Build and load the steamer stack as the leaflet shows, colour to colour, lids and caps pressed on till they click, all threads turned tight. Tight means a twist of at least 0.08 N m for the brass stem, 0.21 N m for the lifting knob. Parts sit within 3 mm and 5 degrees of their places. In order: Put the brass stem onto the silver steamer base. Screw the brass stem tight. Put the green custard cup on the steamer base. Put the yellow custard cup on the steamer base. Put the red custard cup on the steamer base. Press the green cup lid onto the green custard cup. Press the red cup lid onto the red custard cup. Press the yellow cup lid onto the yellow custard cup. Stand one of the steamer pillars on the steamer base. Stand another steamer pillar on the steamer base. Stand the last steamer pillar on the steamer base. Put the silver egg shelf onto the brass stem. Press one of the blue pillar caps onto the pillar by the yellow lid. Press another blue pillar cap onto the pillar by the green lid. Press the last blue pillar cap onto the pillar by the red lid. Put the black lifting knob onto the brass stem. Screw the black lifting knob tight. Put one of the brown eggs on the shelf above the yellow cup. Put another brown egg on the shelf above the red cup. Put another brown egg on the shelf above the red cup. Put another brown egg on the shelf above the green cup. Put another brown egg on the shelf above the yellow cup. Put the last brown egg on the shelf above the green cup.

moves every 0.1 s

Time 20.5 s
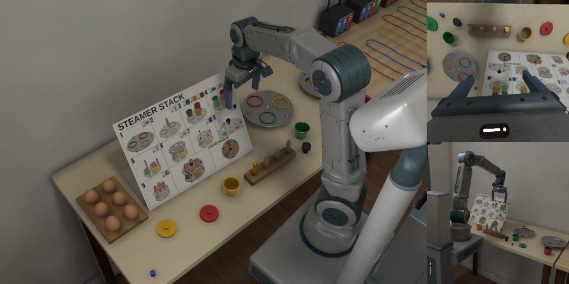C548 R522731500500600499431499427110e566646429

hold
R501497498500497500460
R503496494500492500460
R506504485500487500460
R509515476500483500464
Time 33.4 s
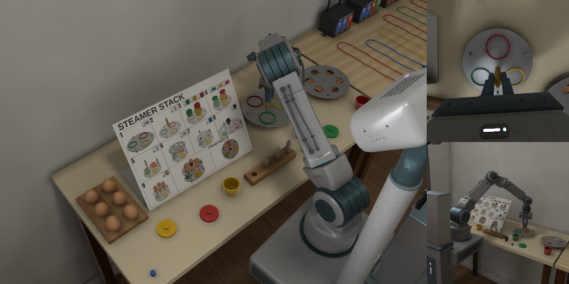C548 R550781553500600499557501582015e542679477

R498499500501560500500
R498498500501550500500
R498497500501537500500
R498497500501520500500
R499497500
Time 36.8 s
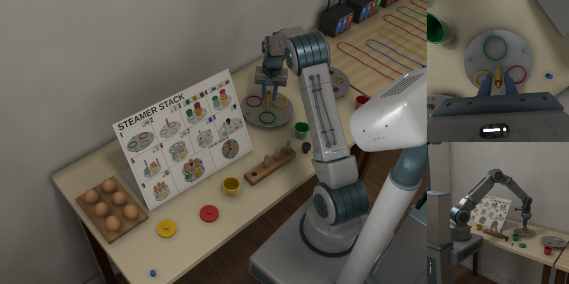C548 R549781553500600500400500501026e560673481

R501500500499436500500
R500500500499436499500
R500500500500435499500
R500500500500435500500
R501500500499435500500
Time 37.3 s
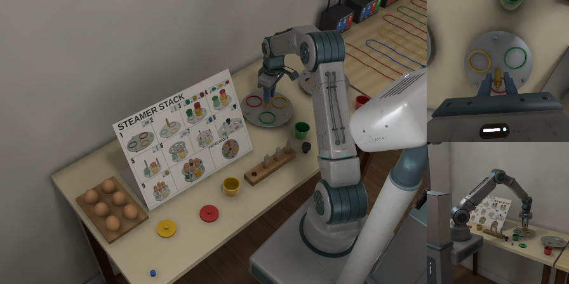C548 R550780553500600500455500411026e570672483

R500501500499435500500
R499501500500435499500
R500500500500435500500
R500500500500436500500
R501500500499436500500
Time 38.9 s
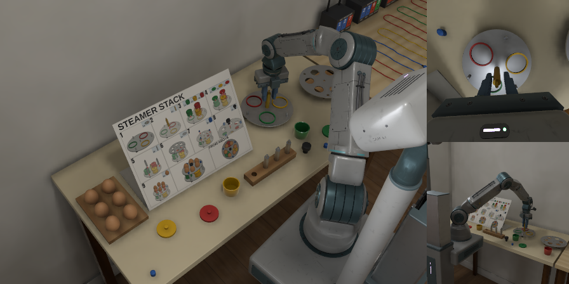C548 R550780553500600500596500529026e591678489

hold
R500500500
hold
R501500501500504500500
R501501501500515500500
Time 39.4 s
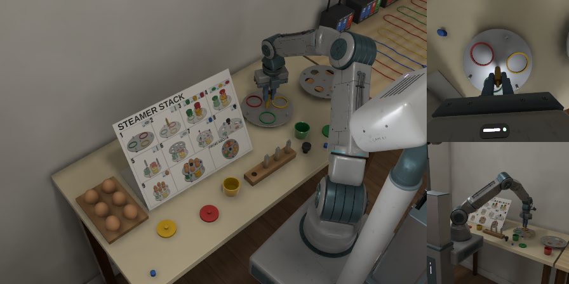C548 R549780553500600500597500526015e591678489

R501502501500530500500
R501502501501547500500
R501502501501559500500
R502502501501564500500
R502502501500565500500
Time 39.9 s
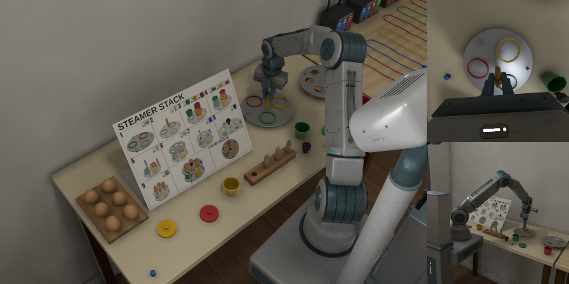C548 R549781553499600500582500443015e584675487

R502502500500566500500
R502502500501566500500
R503502500501566500500
R503502500500566500500
R503502499500566500500
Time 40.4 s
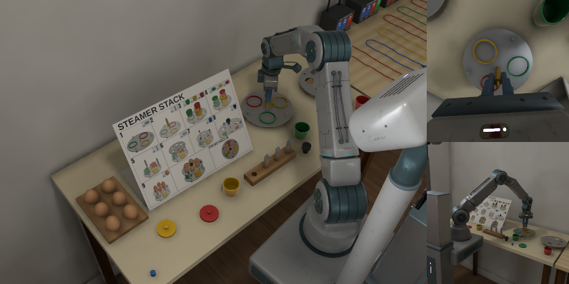C548 R549781554499600500484500401015e574673485

R503502499500566500500
R503502499500566500500
R503503498501566500500
R502503498501566500500
R502503498500566500500
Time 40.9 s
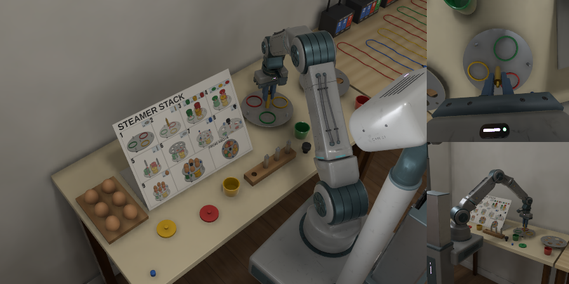C548 R549781554499600500404499472015e564673482

R502503498500566500500
R502503497500566500500
R501503497500566500500
R501503497500566500500
R500503497500566500500
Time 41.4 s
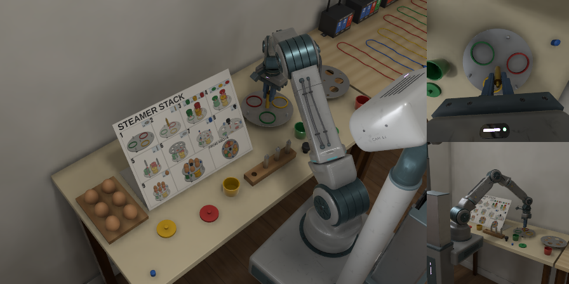C548 R550781554500600500433500575015e554675480

R499503498500566500500
R499503498500566500500
R499503498501565500500
R499503499501565501500
R498503499501566501500
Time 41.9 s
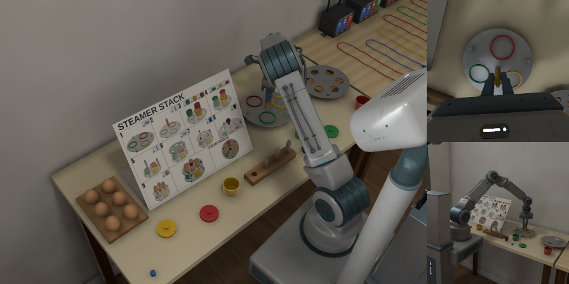C548 R550781553500600499538501592015e544678478

R498502499501566500500
R498501500501562500500
R499500500501551500500
R499500500501536500500
R499500500501519500500
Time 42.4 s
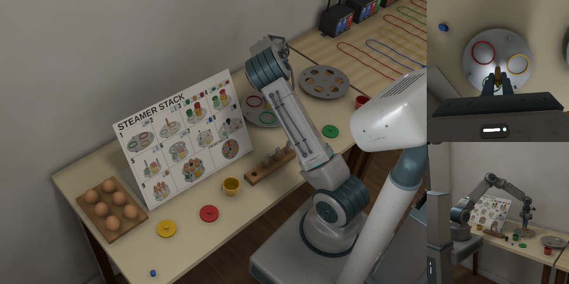C548 R550781553500600499595501532015e535683476

R499500500501507500500
hold
hold
R499500500501500500511
hold
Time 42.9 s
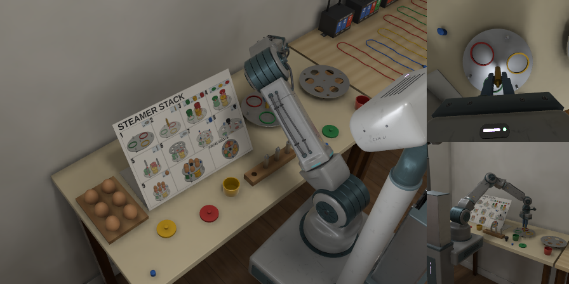C548 R549781553500600499596501529026e535683476

hold
hold
R501499501500496500500
R501499501500485500500
R502500501500471500500
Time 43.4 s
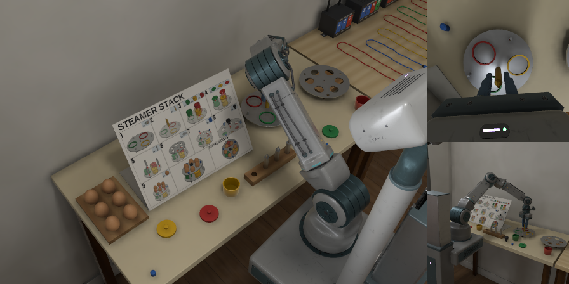C548 R549781553500600500591500541026e536683476

R502500500500454499500
R501500500500442499500
R500500500500436500500
R500500500499435500500
R501500500499435499500
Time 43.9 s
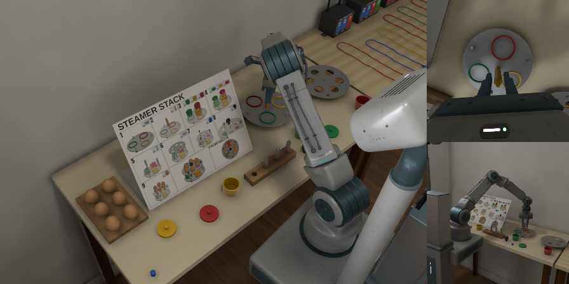C548 R550781553500600500513500599026e544678478

R500500500500435499500
R500499500500435500500
R500499500499435500500
R500500500499435500500
R500500500499435500500
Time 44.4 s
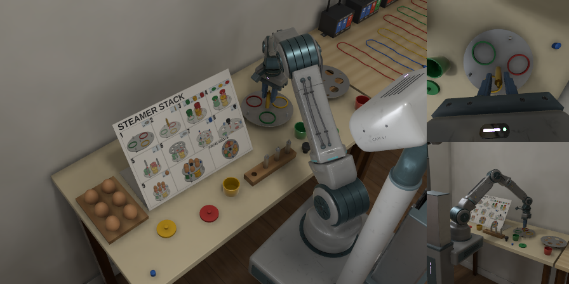C548 R550781553500600500416500554026e554674480

R501500500500436500500
R500500500500436499500
R500500500500435499500
R500500500499435499500
R501500500499435500500
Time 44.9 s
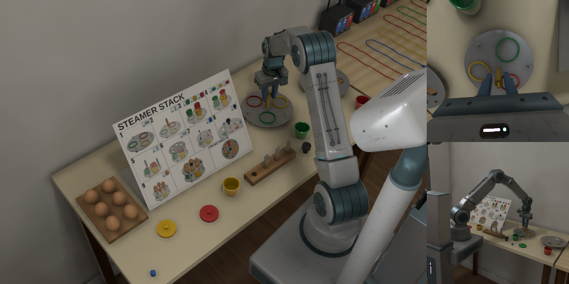C548 R550781553500600500415500448026e564673482

R500500500499435500500
R500500499500435500500
R500500500500436500500
R500500500500436499500
R500500500499435499500
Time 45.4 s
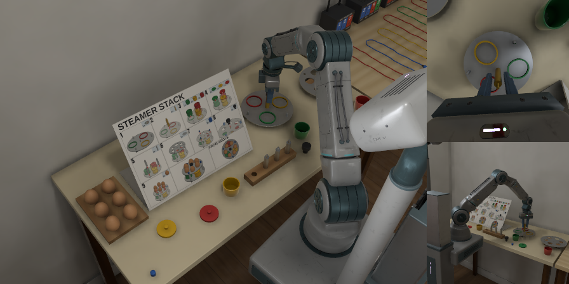C548 R550781553500600500510500400026e574673484

R500500499499435499500
R500500500499435500500
R500500500500435500500
R500500500500435500500
R500500499499436500500
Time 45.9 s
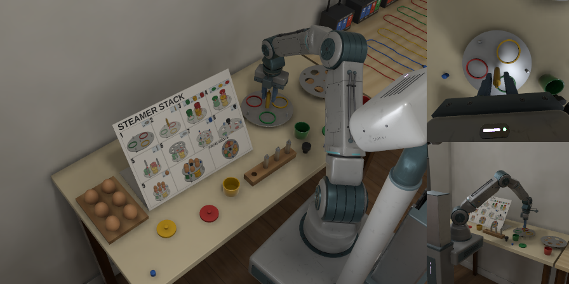C548 R550781553500600500594500466026e584675487

R500500500499439500500
R500500500500450500500
R500500500500465500500
R500500500500482500500
hold
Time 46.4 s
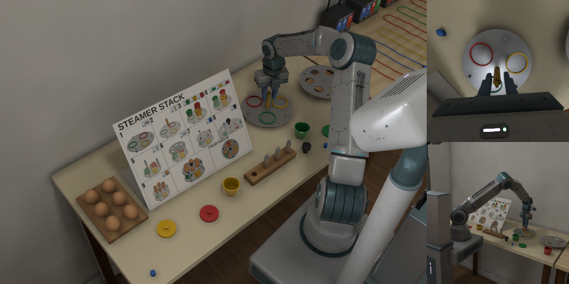C548 R550781553500600500596500529026e591678489

hold
hold
R500500499500500500474
hold
hold
hold
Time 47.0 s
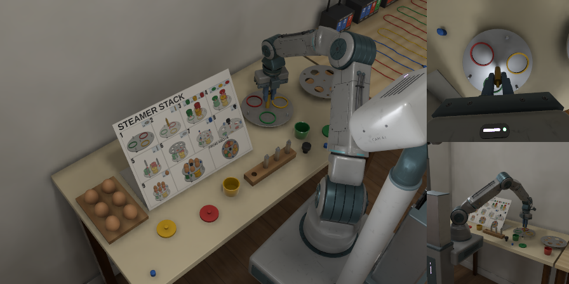C548 R549781553500600500596500530015e591678489

R501500500500504500500
R501501500500515500500
R501502500500530500500
R501502500500547500500
R501502501500559500500
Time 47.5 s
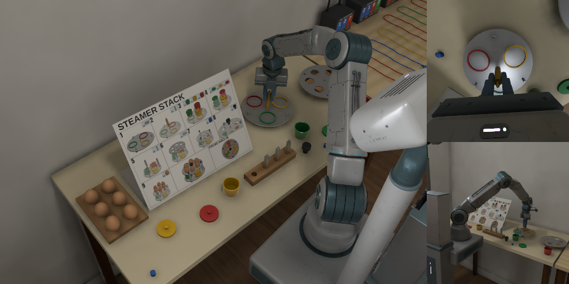C548 R549781553499600500598501483015e588677488

R501502501500564500500
R501502500501565500500
R502502500501566500500
R502502500500566500500
R502502500500566500500
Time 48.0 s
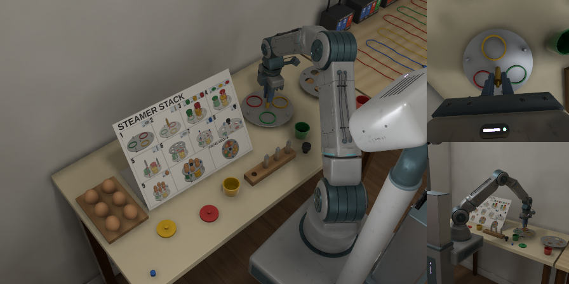C548 R549781553499600500528500404015e578674485

R502502500500566500500
R503502500500566500500
R503502499501566500500
R503502499501566500500
R502502499500566500500
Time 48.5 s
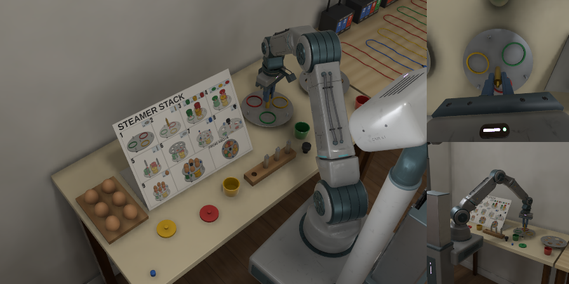C548 R549781554499600500425499433015e568673483

R502503498500566500500
R502503498500566500500
R502503498500566500500
R502503498500566500500
R501503498500566500500
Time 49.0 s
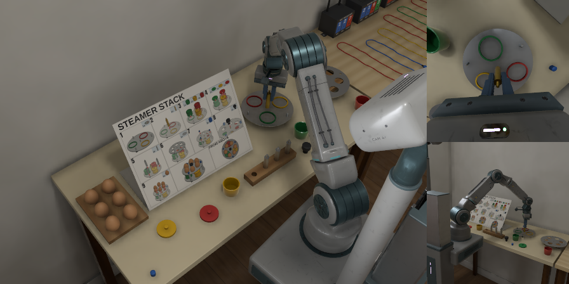C548 R550781554499600500408500539015e558674481

R501503498500566500500
R501503498500565500500
R500503498501565500500
R500503499501566500500
R500503499501566500500
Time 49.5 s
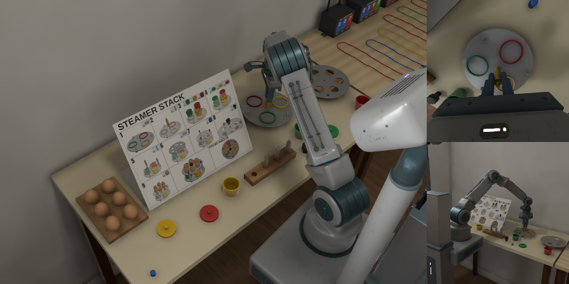C548 R550782554500600500495500600015e548677479

R500503499501566500500
R500503499501566500500
R500502500501566500500
R499501500501562500500
R499500500501551500500
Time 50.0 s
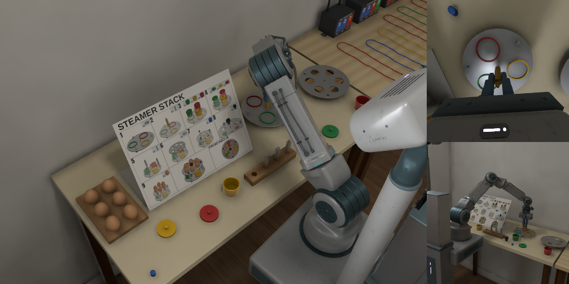C548 R550782553500600499586501551015e538682477

R500500501501536500500
R500500501501519500500
hold
hold
R500500501501500500511
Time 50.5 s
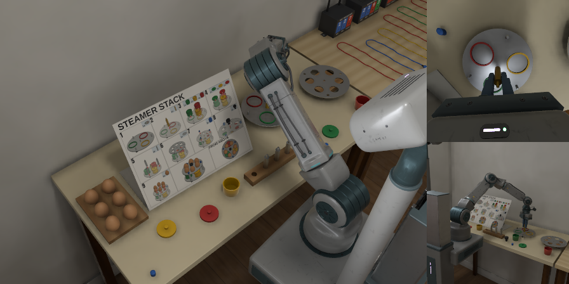C548 R550782553500600499596501529015e535684476

hold
hold
hold
R500499499500499500500
R500500499500491500500
R500500499500478500500
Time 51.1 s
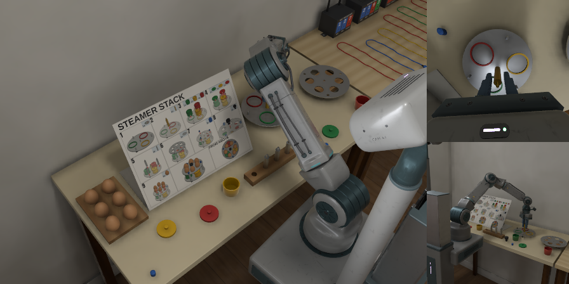C548 R550782553500600500595500533026e535683476

R500500499500461500500
R500499500500447499500
R500500500500439499500
R500500500500436500500
R501500500499435500500
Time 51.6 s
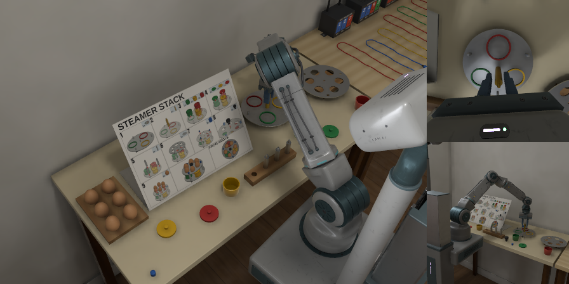C548 R550782553500600500535500594026e543679477

R501499500499435500500
R500500500500435499500
R500500500500435500500
R500500500499435500500
R500499501499435500500
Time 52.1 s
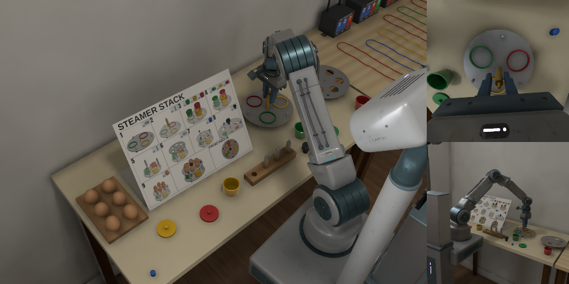C548 R550781553500600500430500572026e553675479

R500500500500435499500
R500500500500436499500
R500500500500436500500
R500500500499435500500
R501500500499435500500
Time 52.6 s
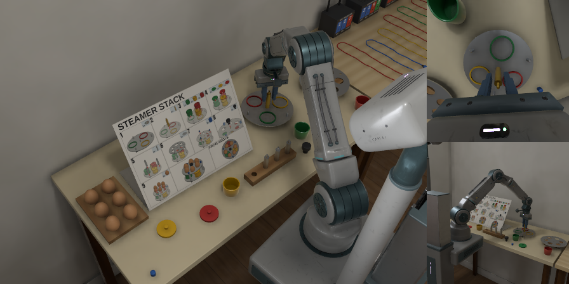C548 R550781553500600500405500468026e563673482

R500500500500435499500
R500500500500435499500
R500500500500435499500
R500500500499436500500
R500500500499436500500
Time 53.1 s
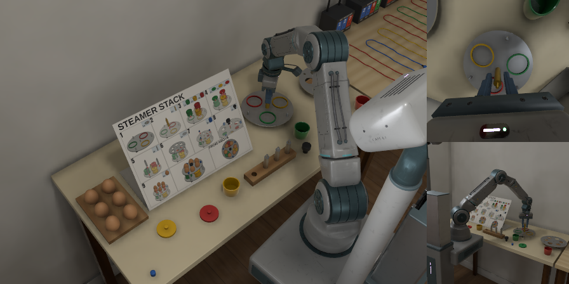C548 R550781553500600500487500401026e573673484

R500500500499435500500
R500500500500435500500
R500500500500435500500
R500500500500435499500
R500500500500435499500
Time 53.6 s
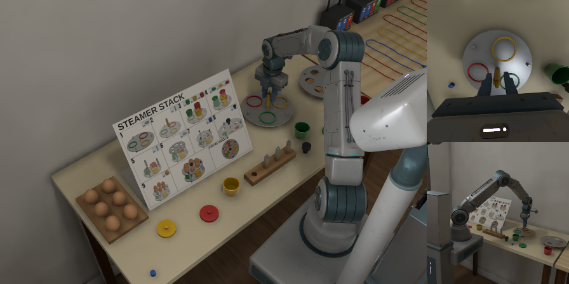C548 R550781553500600500584500446026e583675487

R500500500499436500500
R501500500499445500500
R500500500500457500500
R500500500500473500500
R500500499
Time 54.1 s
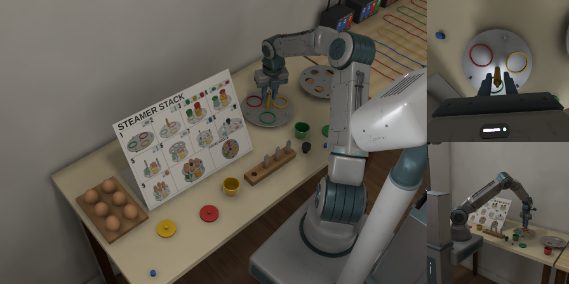C548 R550781553500600500596500527026e591678489

hold
hold
hold
R500500500500500500474
hold
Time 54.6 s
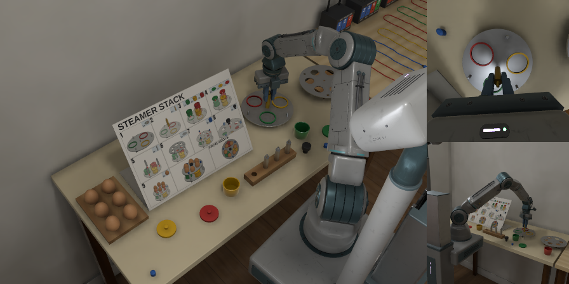C548 R549781553500600500596500529015e591678489

hold
hold
R500500500500504500500
R500501500500514500500
R500502500500528500500
R501502500500544500500
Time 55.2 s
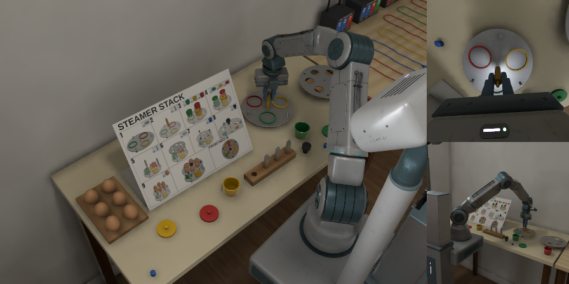C548 R549781553499600500600501504015e589677489

R501502500501555500500
R501502500501561500500
R501502500500562500500
R502502500500562500500
R502502500500562500500
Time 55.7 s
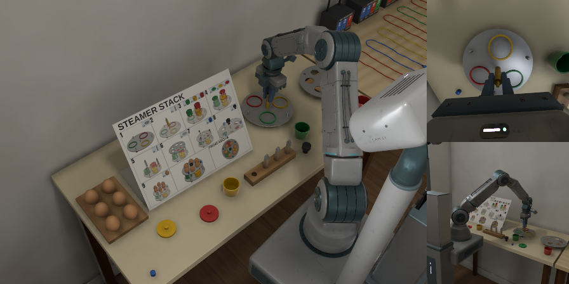C548 R549781553499600500555500416015e580675486

R502502500500563500500
R502503499501563500500
R502503499501562500500
R502503499500562500500
R502503498500562500500
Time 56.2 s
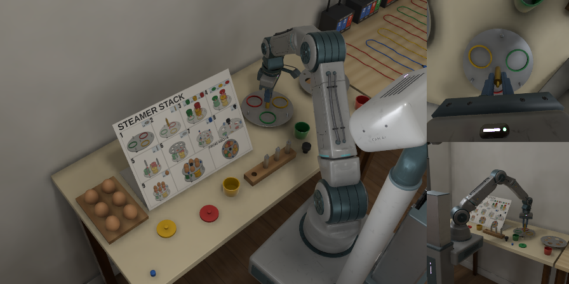C548 R549781554499600500453500412015e570673484

R502503498500563500500
R502503498500562500500
R502503497500562500500
R502503497501562500500
R502503497501563500500
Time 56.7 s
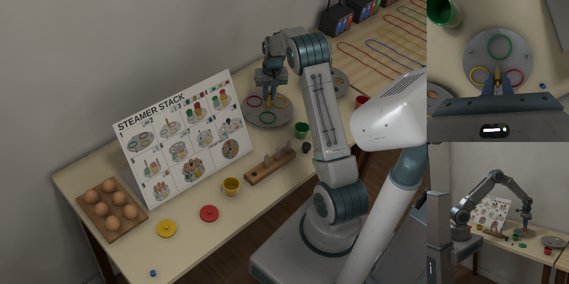C548 R549781554499600500400499499015e561674482

R501503497500562500500
R501503497500562500500
R501503497500562500500
R500503497500562500500
R500503497500562500500
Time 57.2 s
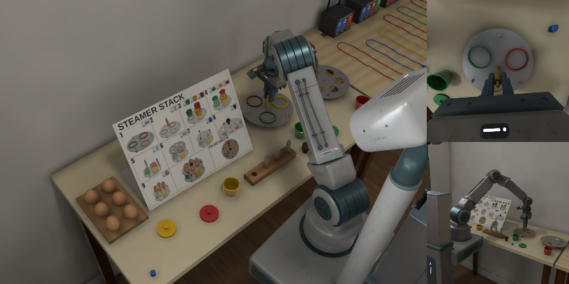C548 R550782554500600500450500587015e551676479

R500503497500562500500
R499504497501562501500
R499504498501559501500
R499504498501548500500
R499504498500538500500
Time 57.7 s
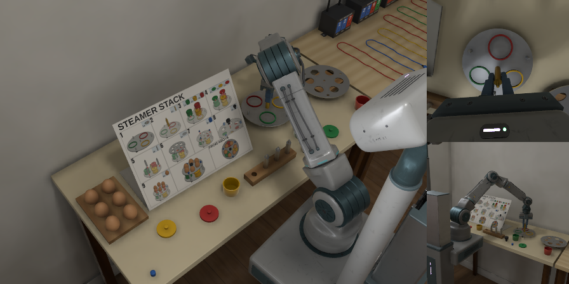C548 R550782553500600500541500591015e542679478

R499504499500532500500
R499504499501531500500
R499504499501531500500
R499504499501530500500
R499504499501525500500
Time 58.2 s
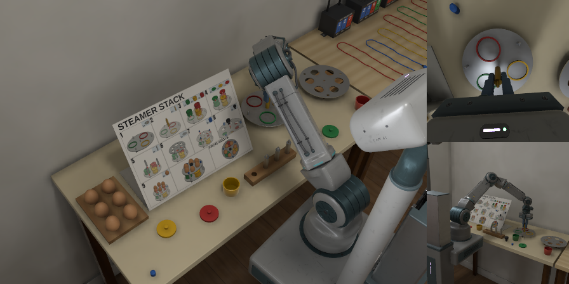C548 R550782553500600500581500558015e538682477

R499504499501518500500
hold
hold
R500502500
R500501500500500500515
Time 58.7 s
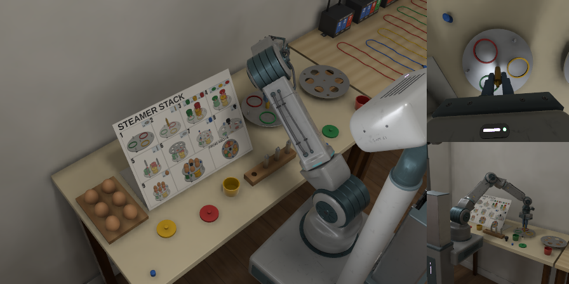C548 R550782553500600500587500549020e536683476

R500500500
hold
hold
R500499500
R500494500
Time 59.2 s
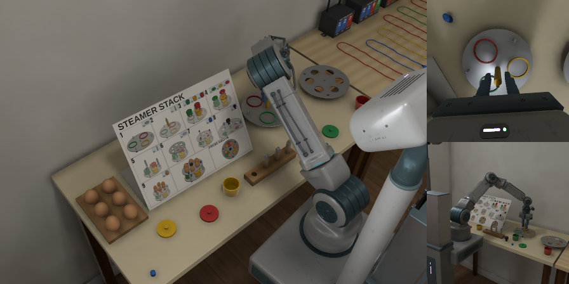C548 R550782553500600500587500549030e536682476

R500487500
R500479499
R501476497
R511478488
R522485476
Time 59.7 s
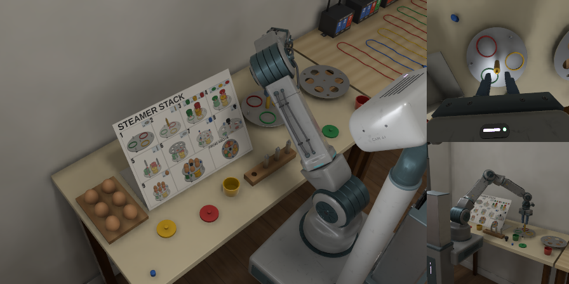C548 R553772550500600500587500549030e538677473

R531495466
R535503461
R538509458
R538511458500500500540
R534513462
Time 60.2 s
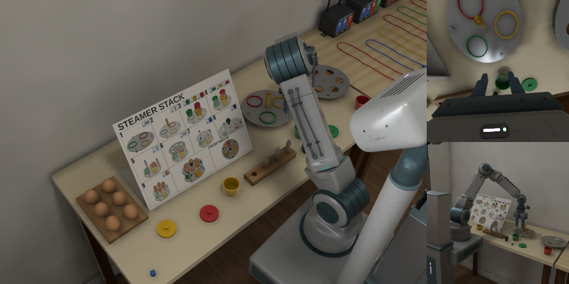C548 R570774531499600501587500549060e545666464

R529516468
R520517478
R512516487
R505510495
hold
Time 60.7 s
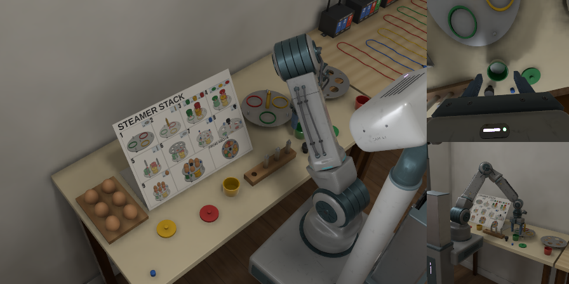C548 R578781523500600500587500549070e550663463

hold
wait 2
R499507501
R499515501
R499520501
R500520501
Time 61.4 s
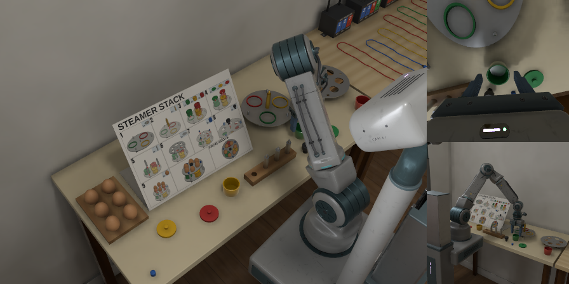C548 R577786523500600500587500549070e549666466

R500516500
R500513500
R500507500
hold
hold
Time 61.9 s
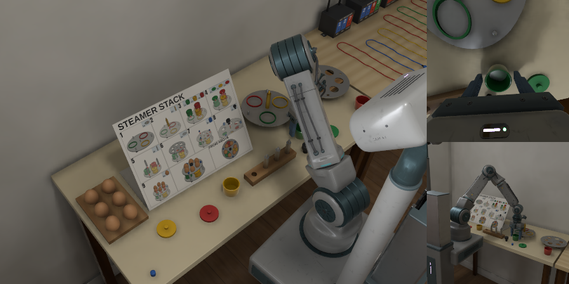C548 R577791523500600500587500549070e549668470

R500500500500500499496
hold
R500500500500500500496
hold
R500500500500500500496
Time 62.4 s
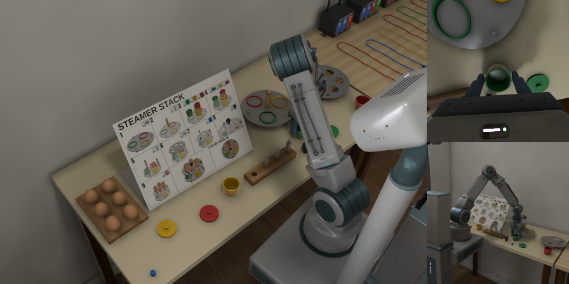C548 R578791523500600500587500549058e549669470

R500500500
R500500500500500500496
hold
R500500500500500500496
hold
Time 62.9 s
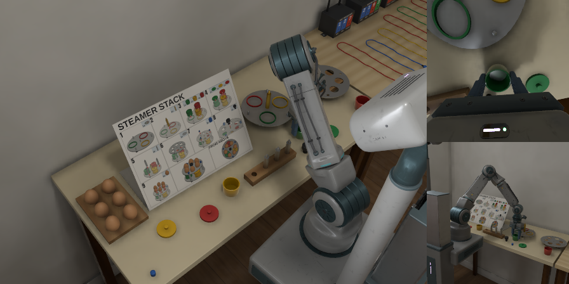C548 R578791523500600500587500549052e548669470

R500500500500500500496
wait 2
R500496500
R499491500
R494485503
R486481508
